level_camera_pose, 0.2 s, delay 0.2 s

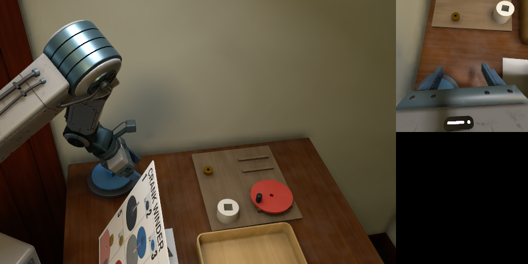R -131 823 786, 55 81 19, 35 -2 -94, 84. Base. Camera 924, 2 65 76, 100 -3 0
R467706447555581519535498406084 B500500500

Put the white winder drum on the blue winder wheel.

R482706443560580498505494400084
